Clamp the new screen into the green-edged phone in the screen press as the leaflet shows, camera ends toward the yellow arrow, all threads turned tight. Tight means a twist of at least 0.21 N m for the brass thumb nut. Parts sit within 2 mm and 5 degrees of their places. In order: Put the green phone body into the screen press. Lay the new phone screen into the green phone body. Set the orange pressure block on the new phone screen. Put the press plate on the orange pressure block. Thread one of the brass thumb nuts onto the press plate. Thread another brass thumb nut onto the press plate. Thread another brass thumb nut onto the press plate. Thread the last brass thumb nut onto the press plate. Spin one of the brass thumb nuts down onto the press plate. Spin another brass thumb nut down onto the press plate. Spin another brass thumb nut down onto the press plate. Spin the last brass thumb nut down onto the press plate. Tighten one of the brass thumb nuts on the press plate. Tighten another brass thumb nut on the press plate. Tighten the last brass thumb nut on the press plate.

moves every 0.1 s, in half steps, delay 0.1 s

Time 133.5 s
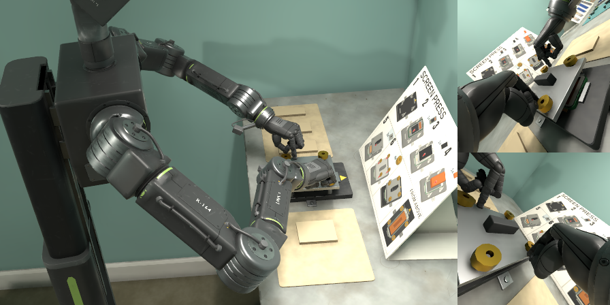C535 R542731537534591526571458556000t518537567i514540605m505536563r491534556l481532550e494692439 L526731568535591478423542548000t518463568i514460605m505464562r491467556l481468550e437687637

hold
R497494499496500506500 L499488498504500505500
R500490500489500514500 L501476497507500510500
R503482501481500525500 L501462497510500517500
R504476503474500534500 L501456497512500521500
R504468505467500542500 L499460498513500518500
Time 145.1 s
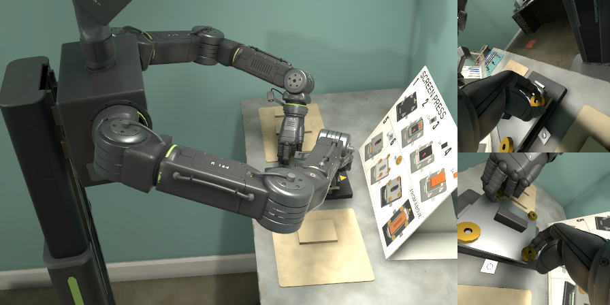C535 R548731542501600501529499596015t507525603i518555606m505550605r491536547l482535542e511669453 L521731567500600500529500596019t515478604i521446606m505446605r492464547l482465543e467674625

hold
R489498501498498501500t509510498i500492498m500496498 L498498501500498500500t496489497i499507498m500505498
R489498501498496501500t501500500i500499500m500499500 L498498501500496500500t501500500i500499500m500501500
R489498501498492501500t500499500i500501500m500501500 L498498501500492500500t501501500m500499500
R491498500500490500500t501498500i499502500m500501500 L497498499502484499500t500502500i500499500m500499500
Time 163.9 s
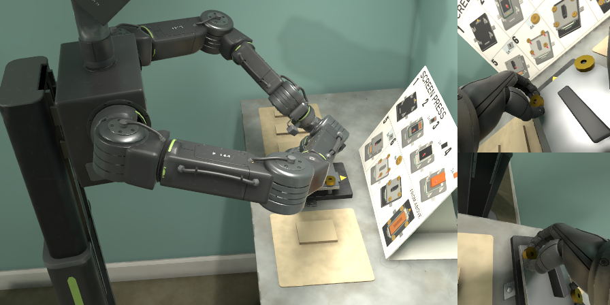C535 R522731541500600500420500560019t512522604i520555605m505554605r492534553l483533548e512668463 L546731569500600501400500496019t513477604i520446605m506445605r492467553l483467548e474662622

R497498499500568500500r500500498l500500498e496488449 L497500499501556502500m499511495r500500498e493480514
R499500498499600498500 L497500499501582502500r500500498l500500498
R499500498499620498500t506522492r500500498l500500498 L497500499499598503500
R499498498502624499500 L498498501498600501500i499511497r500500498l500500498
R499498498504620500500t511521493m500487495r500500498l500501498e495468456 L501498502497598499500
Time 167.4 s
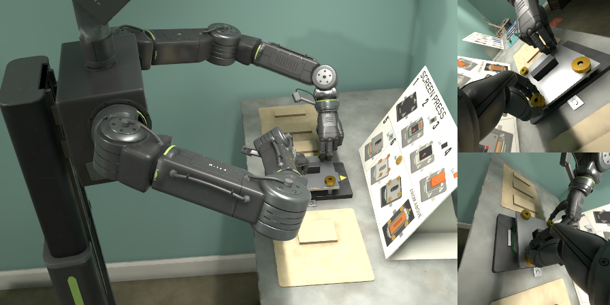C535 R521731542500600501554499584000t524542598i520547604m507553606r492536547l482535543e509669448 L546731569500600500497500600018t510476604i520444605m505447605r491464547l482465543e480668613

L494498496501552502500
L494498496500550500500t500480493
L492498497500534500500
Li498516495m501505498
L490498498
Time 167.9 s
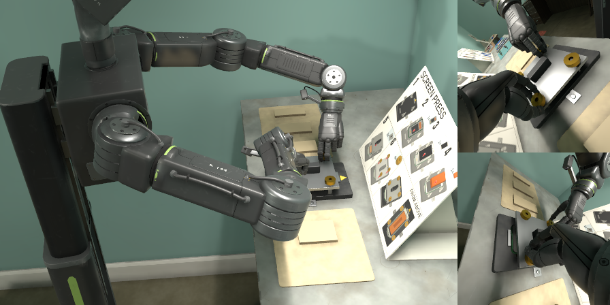C535 R521731542500600501554499584000t524542598i520547604m507553606r492536547l482535543e509669448 L546731569500600500520500598017t510476604i521443605m504449604r491464547l482465543e484669605

Lt504481494i497517495
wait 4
Lt505481493i498517494m500504498
hold
hold
R503498488497498499500t492499502i499496499m498491496l500500501 L491498500503498501500t503490498i499509498m500502499
R503498488497494499500t492484507i501512503m500507500r500499503l500500502 L491498500503494501500t500500501i500500501m501500500
R503500488499490498500t490461508i501525503m500521501r500497505l501498506 L491498500503490501500t500501500i500499500m500499500
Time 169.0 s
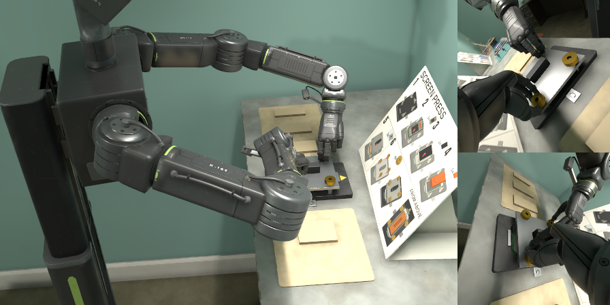C535 R521730542500600501554500584000t524542599i520548605m506553606r492536547l482535543e509669448 L546731569500600500521500598017t509476604i520443606m504449604r491464547l482465543e484668606

R504498489500490500500t490453506i503533501m500527500r500499504l500499504 L491496500500488500500t500501500i500499500m500498500
R503488488498492501500t487448501i499526498m499522499r500500502l500499502 L491484500t501502499i500498499m500498499e498488514
R499474483499496498500t485443497m499517498r500500502l500500501 L490468498500494500500t501503500i500498500m501498500
R496454469506500493500t482441490i498507499m500519498 L480448505496488500500t502508500i500493499m501490500r500500501l500500502
R493434461516504488500t495488497i497506499l500500501 L467440515489476496500t503514500i500489499m502483499r500502505l500501503
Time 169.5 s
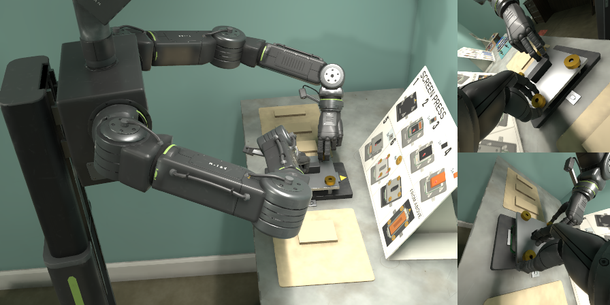C535 R521728540500600501549499587079t514491603i522582606m505583606r492534553l482534548e509666445 L545728568500600501515499599025t509480604i520439606m504444605r491464547l482465543e482666610

R486434438530510479500t500506502i499502499m500501499r500500502l500500501 L446446536480458494500t503517500i500485499m501481500l500502505
R478440415540514472500t502509503m500498500l500500501 L424456551470442492500t502518500i500485500m500483500r500501503l500501503
R475448408544516471500i500499500 L408462558464430490500t501516500i500485500m500485500r500500502l500500503e350498638
R476456412540516472500r500500501 L401462557462426489500i500491500m500490500r500500502e333496624
R481468431532512478500l501499501 L401464557462426489500e332486603
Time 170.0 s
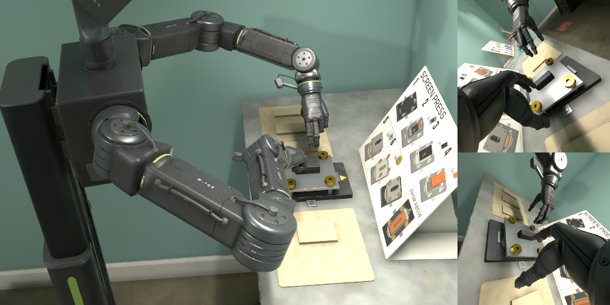C535 R519715527516596523554472579080t512492604i519583606m505586605r492534555l482534549e495669422 L534719576508599486482515597075t512504604i520416605m505417605r492466553l481467548e458663636

R489480452522508485500t500501501 L406470555462430489500r500500502l501500501
R494490472 L419476549465438492500r500500502
Rm500499500 L433480540471448494500
L450484530480462494500l500500501
L463488520485474496500
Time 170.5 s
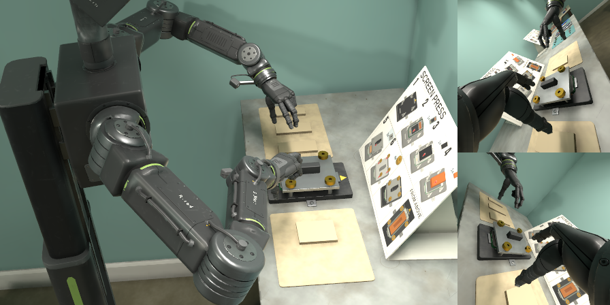C535 R518712520525591533555458573078t512493604i519582606m505586605r492534555l482533550e487670414 L518713586525593471445538574080t512507604i520414605m505414605r492466555l482467549e430660648

hold
L488496503496492500500
L496498502
hold
hold
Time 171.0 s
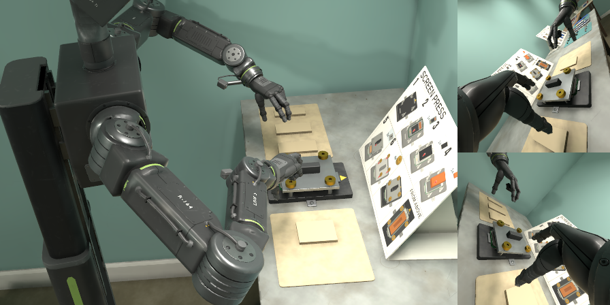C535 R518712520525591533555458573078t512493604i519582606m505586605r492534555l482533550e487670414 L515712588529591469439542567080t512507604i520414605m505414605r492466556l482467550e426660649

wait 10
R497500499502500499500
hold
hold
hold
hold
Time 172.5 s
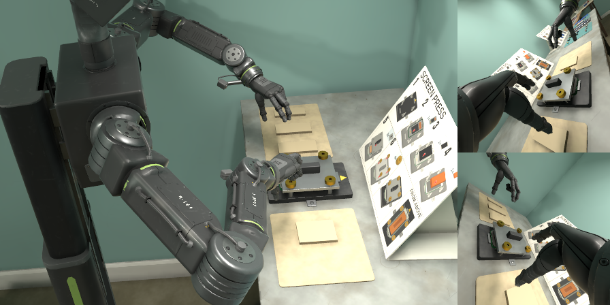C535 R517712520525591534555458572078t512493604i519582606m505585605r492534555l482533550e487670414 L515712588529591469439542567080t512507604i520414605m505414605r492466556l482467550e426660649

done
